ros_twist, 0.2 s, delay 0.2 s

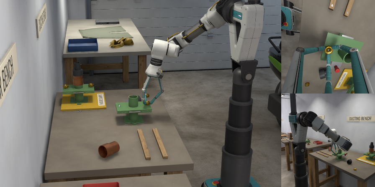R 487 -73 917, 20 0 -98, 93 -30 20, 24, tips 0 -18 197, 18 10 200, -15 10 198. Camera 921 1996 1707, -18 -93 -33, -98 19 0

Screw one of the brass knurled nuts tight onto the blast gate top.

twist: {linear: {x: -0.002, y: -0.001, z: -0.002}, angular: {x: 0.31, y: -0.02, z: -1.55}}
gripper: {position: 0.010}
thumb: {thumb_x: 0.000, thumb_y: 0.000, thumb_z: 0.000}
index: {index_x: 0.000, index_y: 0.000, index_z: 0.000}
middle: {middle_x: 0.000, middle_y: 0.000, middle_z: 0.000}
